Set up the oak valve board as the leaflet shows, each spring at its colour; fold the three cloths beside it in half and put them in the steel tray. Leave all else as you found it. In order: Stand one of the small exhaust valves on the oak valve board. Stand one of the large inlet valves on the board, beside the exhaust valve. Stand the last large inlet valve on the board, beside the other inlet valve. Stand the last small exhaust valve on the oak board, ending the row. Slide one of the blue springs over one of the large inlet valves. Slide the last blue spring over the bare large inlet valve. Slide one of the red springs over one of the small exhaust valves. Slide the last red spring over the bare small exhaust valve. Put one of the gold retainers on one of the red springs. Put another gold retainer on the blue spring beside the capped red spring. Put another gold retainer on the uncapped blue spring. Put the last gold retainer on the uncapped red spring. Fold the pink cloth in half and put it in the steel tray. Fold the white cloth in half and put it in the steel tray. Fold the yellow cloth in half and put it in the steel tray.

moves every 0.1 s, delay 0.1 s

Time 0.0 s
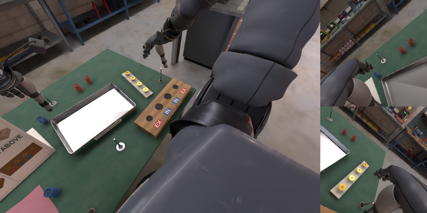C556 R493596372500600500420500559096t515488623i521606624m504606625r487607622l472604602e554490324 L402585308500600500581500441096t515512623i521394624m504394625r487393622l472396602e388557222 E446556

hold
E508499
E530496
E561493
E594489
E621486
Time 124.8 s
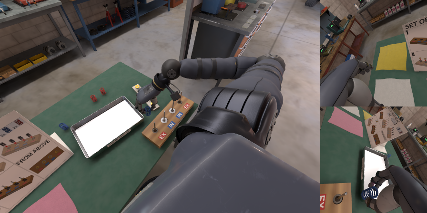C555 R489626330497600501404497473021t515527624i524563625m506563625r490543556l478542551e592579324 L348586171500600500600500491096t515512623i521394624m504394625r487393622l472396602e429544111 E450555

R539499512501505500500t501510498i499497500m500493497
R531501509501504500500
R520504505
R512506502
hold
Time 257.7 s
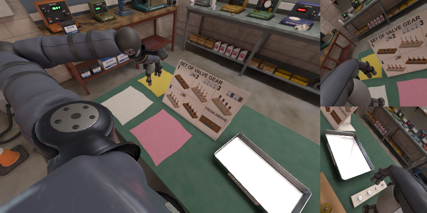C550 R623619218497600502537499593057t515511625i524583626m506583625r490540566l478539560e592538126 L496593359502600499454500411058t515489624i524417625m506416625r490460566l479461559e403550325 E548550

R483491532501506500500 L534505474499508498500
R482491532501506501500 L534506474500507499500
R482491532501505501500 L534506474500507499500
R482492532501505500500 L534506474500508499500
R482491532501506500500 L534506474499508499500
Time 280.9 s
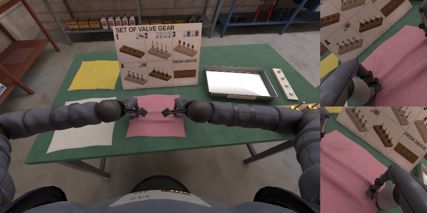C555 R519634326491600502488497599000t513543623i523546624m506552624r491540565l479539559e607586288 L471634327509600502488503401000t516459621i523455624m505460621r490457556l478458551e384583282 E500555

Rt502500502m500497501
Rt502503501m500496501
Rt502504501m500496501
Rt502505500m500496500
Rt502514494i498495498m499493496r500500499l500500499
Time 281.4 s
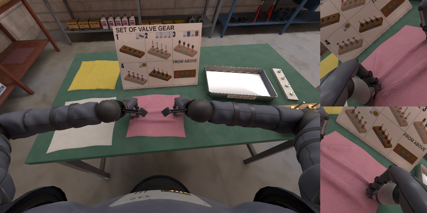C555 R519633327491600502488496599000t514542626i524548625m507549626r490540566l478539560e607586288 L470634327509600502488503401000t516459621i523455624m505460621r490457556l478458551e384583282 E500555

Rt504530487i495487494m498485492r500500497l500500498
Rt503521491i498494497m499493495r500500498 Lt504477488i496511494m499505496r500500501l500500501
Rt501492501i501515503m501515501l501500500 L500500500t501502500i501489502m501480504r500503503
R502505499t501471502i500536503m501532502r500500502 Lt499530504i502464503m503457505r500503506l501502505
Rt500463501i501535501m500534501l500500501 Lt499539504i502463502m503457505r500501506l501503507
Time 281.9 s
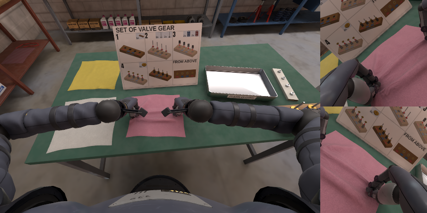C555 R519634327491600502488497599002t516542624i525559627m507558625r490540565l479539559e607586288 L470634326509600502488503401002t516462621i523446625m507444624r490460559l478459553e384583282 E500555

Rt499454498i498531498m499531500 L500500502t499542502i501464500m500470502r500500504
Rt499458495i497517497m498528496 Lt499529498i498469495m498477498r500500502l500501504
Rt499462494i498507499m499513498 Lt500523497i498472494m498490499r500500502
R500504497t498472495i500501500m500502500 Lt502511498i498478494m499497499r500500502
Rt497486497m501494502 Lt500496501i500505501m500504500r500500502
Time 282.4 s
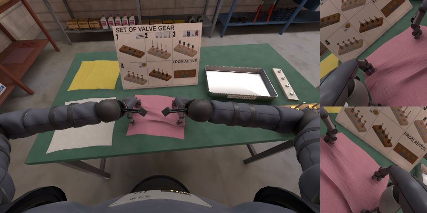C555 R519634326491600502488497599087t516491621i524590625m506596624r490540566l478539559e607586287 L470634326509600502488503401087t516505622i522399621m506407625r490460564l479461559e384583281 E500555

Rt500509503i500495500 Lt500477502i501521504m500511500r500500499l500499499
Rt501537504i499486500m500485500r500500498l501500498 Lt501462499i500529503m500516498r500500497l501500497
Rt503554498i498478498m500477497r500500497 Lt502457496i499525500m500517497
R500502500t503554492i499479497m499476496l501500497 Lt501470496m500512498r500500497l501499497
Rt502501500i501509500m500503501r500500499l501500500 Lt500489497i500511499m500510500r500500497l501499497
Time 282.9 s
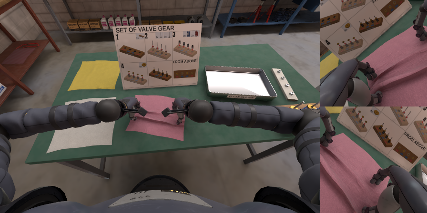C555 R519634326491600501488497599025t516531622i522569624m506574622r491540564l479539557e607586288 L470634327509600502488503401021t517465621i522430624m506427622r490460562l479461556e384583282 E500555

Rt499473502i501521502m500516503r500500502l500500502 Lt499502501i501507500m500507501
Ri501523502m501519503l500500502 Lt499506502m500504501r500500497l500500498
R500503498t497474501m500513501l500500502 Lt499507502i501502501m500502501l500500498
Rt497477499i500502499l500500501 Lm500501501r500499498
Rt497477499m500501500 Lt499504501l500499499
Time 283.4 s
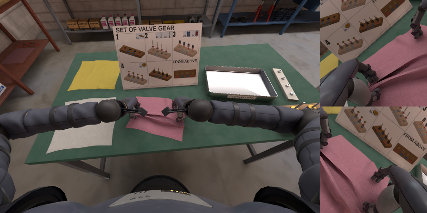C555 R519633327490600502488497599065t517511624i523590625m506592625r491540566l479539559e607586288 L470634326509600502488503401019t516470623i523437625m506434624r491459558l479460553e384583281 E500555

Rt497479498i500499500m500497500 Lm500500501r499499501l500499501
Rt497481498 Lt499503501r499500503l500500502
Rt496483497 Ll500501503
Lt500503501r500500503
Lr500500503l500501502
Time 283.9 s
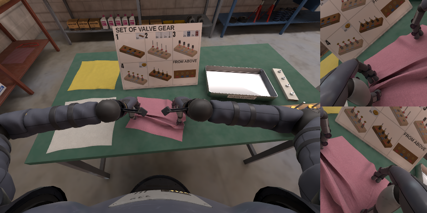C555 R519634327491600502488497599075t516500624i523589625m506589625r491540566l479539559e607586288 L470634326509600502488503401020t515471623i524437625m506435625r490459561l478460555e384583281 E500555

Rt496491498 Ll501500502
Rt496492498 Lr500500502
R501501497t496493498 L500498499
R501497497t496494498 L500493499l500500501
R501489498t497499499 L500487500r500500501
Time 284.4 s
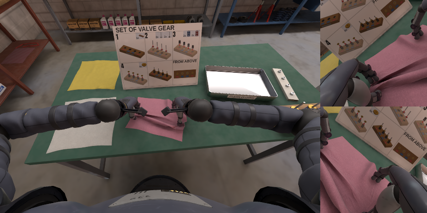C555 R519633326491600501488498599081t513494622i523589625m506590625r491540566l479539559e607586288 L470632326509600502488503401022t515473624i524437625m506434625r490459563l479460557e384583281 E500555

R500482500t501508502 L501483500t500505501i500491501m500494501r500500502l500500502
R500480500t502510502 L500481500t500514501i500484501m500485501
R500481500t503508502 L500480501t500521500i500477500m500478500
R500484500t502505501 L500484500t500518500i500482500r500501501l500501501
R500489500 L500489500
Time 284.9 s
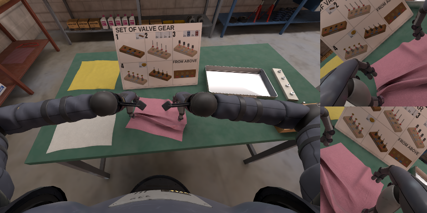C555 R519623326491600502488497599071t515504624i523589625m506589625r491540566l479539559e607582290 L470622326509600502488503401066t515494625i524413625m506413625r490460566l478461560e383579283 E500555

R500494500 L500494500m500497500
R500497500
Lm500499500
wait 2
Li500498500
Lt500505500i499493500m500496500r500501508l501500501
Lt500510500i498489500m499491501r499498529l502502517
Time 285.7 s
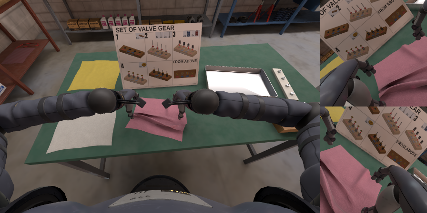C555 R519622326491600502488497599070t515504625i523589625m506589625r491540566l479539559e607582290 L470621326509600502488503401071t515496625i524410626m506410625r490460566l478461560e383578284 E500555

Lt500512499i498490500m498487500r497469552l498485542
Lt500509499i498490499m498488500r498444547l493451545
Lt500507498m499492499r498438525l492438525
Lr500460504l494453503
Lm500498500r500484498l499476493
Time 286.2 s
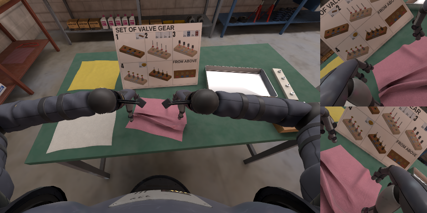C555 R519622326491600502488497599070t515504625i523589625m506589625r491540566l479539559e607582290 L470621326509600502488503401096t515511623i521396625m504395625r487404624l472411608e383578283 E500555

Lt500501500r500494499
Lr500497499l501495497
Ll500497498
hold
Rt500499500i500502501
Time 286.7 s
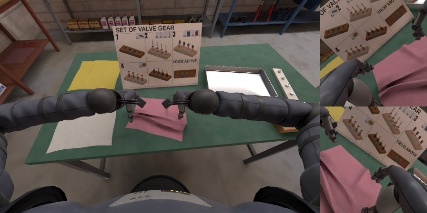C555 R519622326491600502488497599070t515504625i523589625m506589625r491540566l479539559e607582290 L470621326509600502488503401096t515512623i521396625m504393625r488393621l473398604e383578283 E500555

Rt500495500i499506501m500504500r499499506l500499503
Rt500489500i498509501m499510501r499503529l502496516
Rt500486499i498513499m498514500r497535553l498514541
Rt500489498i498510498m498513500r496561548l493548545
Ri499506498m499508499r498557526l490564526
Rt500497499r501532505l494551502
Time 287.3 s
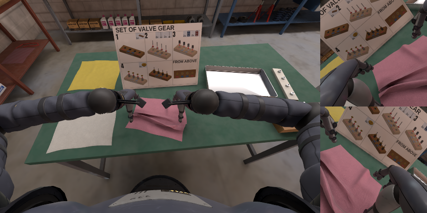C555 R519622326491600502488497599096t515490624i521604625m504604626r487582623l475566608e607582290 L470621326509600502488503401096t515512623i521396625m504393625r488393621l473399604e383578284 E500555

Rr501516498l500521494
Rl501508496
Rt500505501i500498501m500498500r500503499l501503499 Lt500499501i500501501m500502500r500502500l500502501
R500500501t500515502i500490501m500490500r500490500l500496502 L501500501t500490502i500510501m500510500r500511500l500509504
R500501502t500516501i500488501m500488500r500488500l500492504 L501501504500501501500t500488502i500512501m500512500r500512500l500511505
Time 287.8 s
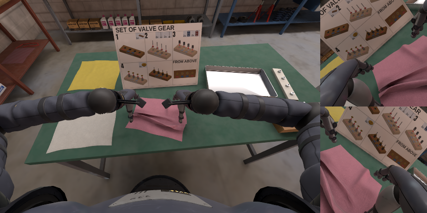C555 R519622326491600502488497599096t515490624i521604625m504605625r487605622l472603603e607582290 L470621326509600502488503401096t515512623i521397625m504395625r488395621l473401605e384579284 E500555

R501501504500501499500t500513500i500488500m500488500r500489500l500489505 L501501507500503501500t500486501i500511500m500512500r500512500l499512503
R502501506t500510500i500490500m500488500r500489500l500488503 L502502509500503501500t500491500i500509500m500512500r500512500l499513501
R502501507499501498500t500513500i500489500m500488500r500489500l500488501 L503502510500504501500i500510500m500512500r500512500
R502502507499501498500t500507500i500489500m500488500r500489500l500489500 L503502511500504502500t500497498i500510500m500512500r500512500l500503500
R502502508500501498500t500505500i500490500m500489500r500490500l500497500 L503502512500504502500t500492500i500509500m500511500r500506500l500501500
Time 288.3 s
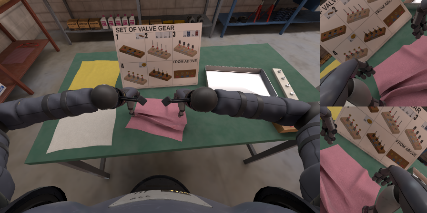C555 R520623329493600501489498599057t515512625i521584626m504585625r488585622l473582609e606581291 L471622331507600501482503402066t515496625i521416626m504415625r488415621l472421609e385578286 E500555

R502502508500501498500t500503500i500496500m500495500r500495500l500498500e498496504 L503503512500505502500t500490500i500504500m500505500r500505500e504495506
R502502508i500497500m500496500r500496500 L503502512500505501500t500499500m500501500r500504500
R502502508500501499500t500499500m500499500 L503502513500504501500t500497499i500504499m500502499
R502502507500501498500t500504499i500496499m500497499 L504502512500504502500t500497500i500502500m500502500
R502502508500501498500t500501500i500499500m499500500 L503502512500504502500t500495500
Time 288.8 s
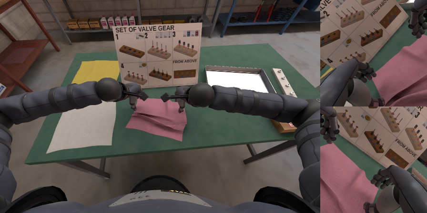C555 R521624333496600501491499600046t515515625i521577626m504577625r488577622l473579609e605580293 L473624338504600501474501403050t515488624i521424625m504423625r488423622l472421609e388577289 E500555

R502502508499501498500t500502500 L503502512500505502500t500498500i501500500
R502502507499501498500 L503503511500505502500t500494499i500503499m500502499
R502504506500501498500i500501500 L502505510500503501500t500498500i500500499m499500500
R501507504 L501507507500502501500i500499500
R501509502 L501509504m500499500
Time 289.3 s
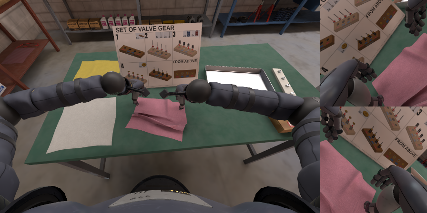C555 R522626337500600500493500600044t515517624i521576626m503577625r488577622l473579609e603580293 L474626344500600500467500406043t515482624i521425625m504424625r488423622l472421609e390577291 E500555

R501511501 L501511501500501500500
R501511501 L500511500
R500510500 L500510500
R499507500 L500508500
R500505500 L500505500
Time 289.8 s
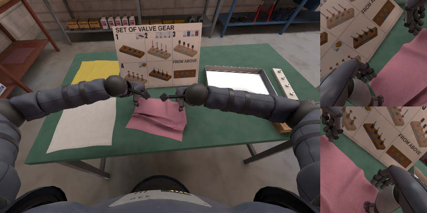C555 R522632338500600500493500600044t515517624i521576626m503577625r488577622l473579609e603583292 L475632344500600500465500406044t515483624i521424625m504424625r488423622l472421609e391579291 E500555

L500502500
hold
L500500500
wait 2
R500501500 L500500500
R500502499500501500500 L499502500
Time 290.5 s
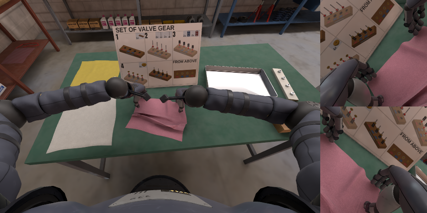C555 R522632338500600500493500600044t515517624i521576626m503577625r488577622l473579609e603583292 L475632345500600500465500406044t515483624i521424625m504424625r488423622l472421609e391580291 E500555

R500503499 L499503500
R499503500 L500503500
R500503500 L500502500
R500503500 L500502500
R500503499m501500500 L500503500
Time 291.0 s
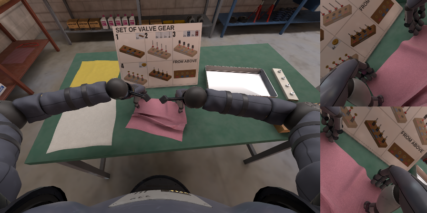C555 R522634338500600500494500600044t515517624i521576625m503576625r488577622l473579609e603584292 L474634345500600500465500406044t515483624i521424625m504424625r488423622l472421609e391580290 E500555

R500504499 L500504500
L500505500t500499500
R500504500
Ri501499500
R500505500t500499500 Lt500499500m500500501
L500504500
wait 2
Rt500505500i500494500m500494500r500493500l500494500 Lt500493500i500505500m500506500r500506500l500505500
Rt500512500i500488500m500488500r500487500l500488500 Lt500488500i500512500m500512500r500512500l500511500
R500504500i500488500r500487500l500488500 Lm500512500r500512500l500511500
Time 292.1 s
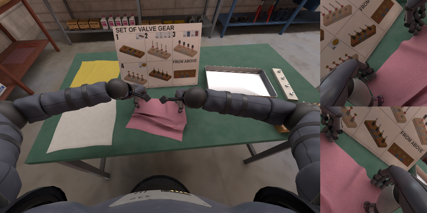C555 R522634338500600501494499600040t515518625i521574626m504572625r488571622l472573609e603584292 L475634345500600501466501406038t515481625i521428625m504426626r488429622l472426610e391581291 E500555

Rt500502500i500497500m500499500r500496499l500496500 Lt500488500i500505500m500499500r500505500l500505500
R500505499t500506499i500493499m500499500r500496499l500496500 Lt500494499i500505500m500495499r500504500l501504500
Rt501510498i499490498m500498500r500497500l500496500 Lt501496499i500502500m500503499r500505500l501505500
Rt501512498i499489498m500495499 Lt501493498i500504499m500507499
Rr500498500 L499504500t501491497i500506498m500509499
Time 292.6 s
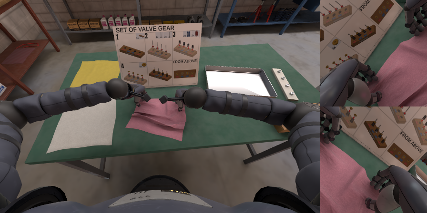C555 R522634339500600501494499600023t516530624i521570626m504566625r488562622l472564609e603585292 L475634345500600501465501406025t515473624i521435626m504430625r488438622l473435610e391581291 E500555

Rt500506499i500490498m500497499r500497500l500498500 Lt501490497i500506498l500502500
Rt500504499i500490498l500498500 Lm500503500r500501500
Ri500491498m500498500l500497500
Rt500503499i500492498m500498500r500498500 Lt500499500i499504499l500501500
Ri500493498m500498500l500498500 Li500503500m500502500r500501500
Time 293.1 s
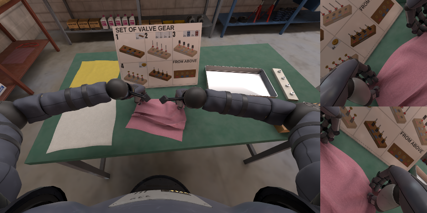C555 R522634338500600501494499600010t516538622i521564625m504562624r488559622l472561609e603584292 L475634345500600501465501406009t516462621i521440624m504436625r488440622l473438610e391581290 E500555

Ri500493499m500498500r500498500 Lt500499500i500503500l500501500
Rl500499500 Lt500498500m500503500r500502500l500502500
Rt500503500l500499500 Li500502500
Rt500501500m500499500r500499500l500498500
Rt499499501i500496499r500498500 Lt500498500i500502500m500504499r500501500l500501500
Rt499497501 Lt500500501i500501500r500502500l500501500
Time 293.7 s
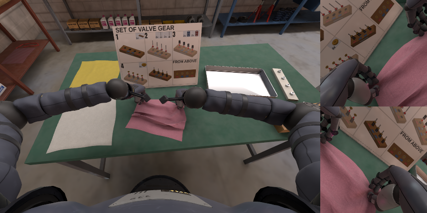C555 R522634338500600501494499600007t516538623i521561625m504559624r488556622l472558609e603584292 L474634345500600501465501406004t516460622i521444624m504438625r488443622l473441610e391581290 E500555

Rt499497501 Lt499501501m500503500l500502500
Rt500497501i500497500m500500501r500499500l500499500 Lt499503501i500499500r500502500
Rt500497501 Lt499504501l500502500
Li500499501r500501500
Rr500499500l501499500 Lt500503501i500499501
hold
Rt500503500i500495499m500499500r500499500 Lt500499500i500501500m500503500
Rt500509498i499492498m500497499l500499500 Lt501492498i500503499m500504499r500501500
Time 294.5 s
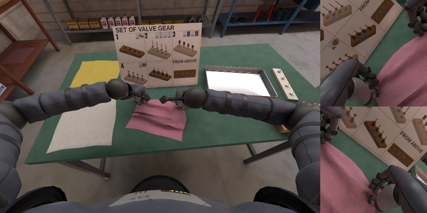C555 R522634338500600501494499600010t515534624i521561626m504559625r488554622l473556609e603584292 L474634345500600501465501406009t515465623i521444625m504439625r488445622l472444610e391581290 E500555

Rt501515495i499489496m500496498r500499500 Lt501486496i499507498m500506499l500501500
Rt501515494i499488496m500495498r500498500l500498500 Lt501487496
Rt501510496i500490497 Li500506498m501505499r500501500
Lt501490496i500507497m501505498r500502500l500502500
Lt501489496i500508497
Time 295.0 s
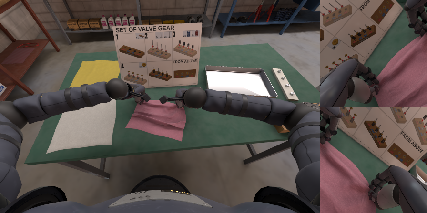C555 R522634338500600501494499600000t516543622i521557625m504554623r488552622l473554609e603584292 L474634345500600501465501406001t516459622i521445625m504442625r488447622l472445610e391581290 E500555

Ri499490497 Lm500505499
Rt500509497l500499500
Rm500498500r500499500
Lr500501500l500501500
Rt501510496i500489496l500499500
Rm500497499r500499500
R500503498
R500502497 L499501498
R500500497 L499499498
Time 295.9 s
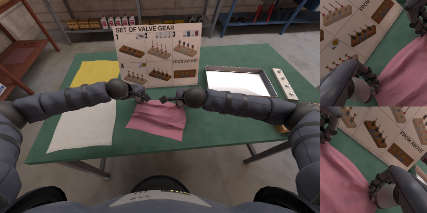C555 R522633338500600501494499600000t517543622i522557626m504553624r488550622l472552609e603584292 L474634345500600501465500406000t516459622i521445625m504443625r488449622l472447610e391581290 E500555

R500497498498499499500 L499496499i499509497
R500494499 L500493499499500500500m500504498
R500492499 L500492499t501489496
R501492499 L500491499r500501500
R501491499 L500491499
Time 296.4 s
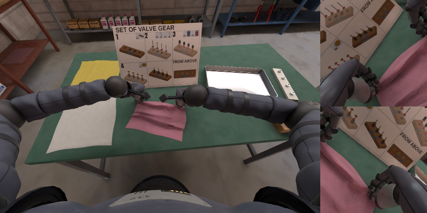C555 R522631337500600499493501600000t517543622i522557626m504552624r488550622l472552609e603583293 L474630344500600499465499406000t516459623i521445625m504446624r488449622l472447610e391579291 E500555

R501491498501500500500 L500491499501500499500l500501500
R501492498 L499492498
R501492498502500500500 L499492498502500500500
R501491498 L499491498502500500500
R501491498501500500500 L499491499
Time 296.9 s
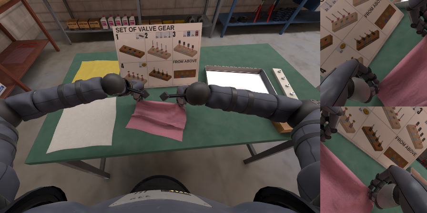C555 R523626336500600502493498600000t517543622i522557626m504552624r488550622l472552609e604581293 L474625343501600502465502406000t516459623i521445625m504446624r488450622l472448610e389578290 E500555

R501491498501500500500 L499491499501499499500
R501491498502500500500 L499491498502500499500
R501491498502500500500 L499492498
R500492498 L499492499501500500500
R501493499501500500500 L499493499501500500500
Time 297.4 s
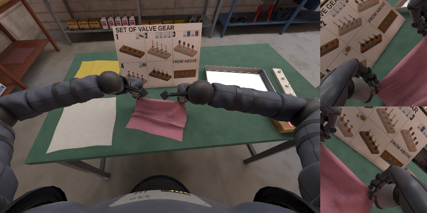C555 R523621335500600504493496600000t517543622i522557626m504552624r488550622l472552609e604580293 L474621343502600504466505406000t516459623i521445625m504446624r488450622l472448610e388576290 E500555

R501495499 L499494499501500500500
R501496499501500500500 L499496499
L499498500
L499499500
hold
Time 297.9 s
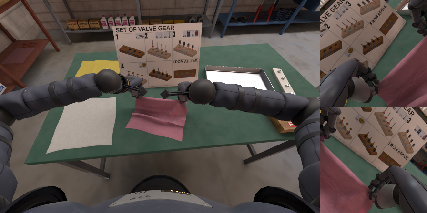C555 R523619335500600506493494600000t517543622i522557626m504552624r488550622l472552609e605579293 L474619342502600505466506406000t516459623i521445625m504446624r488450622l472448610e388575289 E500555

L500500500i499510497
L500500500501500500500
Lt501488496
Lm500503499
hold
Li500511496r500501500l501501500
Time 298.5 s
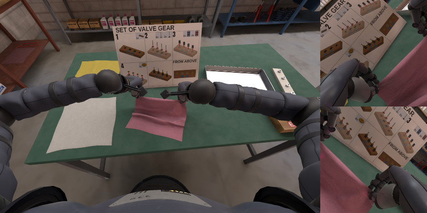C555 R523619335500600506493494600000t517543622i522557626m504552624r488550622l472552609e605579293 L474619342502600506466507406000t516458623i521444626m504446624r488450622l472448610e388575289 E500555

Lt501487495
hold
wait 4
R500496499501500500500 L500496499
R500491498502500500500e500494502 L500492499501500499500
R500487498503500500500e502492502 L500488498503500499500
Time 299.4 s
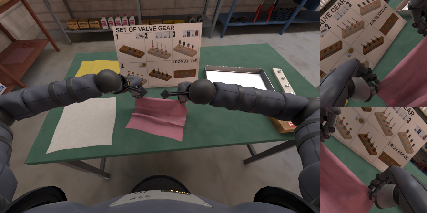C555 R523618335500600507493493600000t517543622i522557626m504552624r488550622l472552609e605578293 L474618342502600506466507406000t516458623i522445626m504447624r488451622l473449610e387575289 E500555

R500484497503500500500 L500484497504500499500
R500481497504500501500 L500481496504500498500
R500479497505500501500 L500479496504500498500e496490499
R500478496505500500500 L501478496504500499500
R500478497504500500500 L501479496504500499500
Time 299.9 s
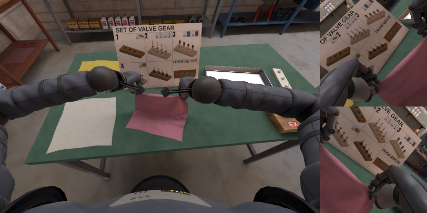C555 R523608334499599514493486599000t517543622i522557626m504552624r488550622l472552609e605575294 L474608341505599514466515407000t516458623i522445626m504447624r488451622l473449610e385571289 E500555

R500478498504500501500 L500479497504500498500
R499478499505500501500 L500479498504499498500
R500478499504499500500 L501479498504499499500
R500478501504498500500e503488502 L501479498503499499500
R501479502503498500500e502487502 L501479498503498499500
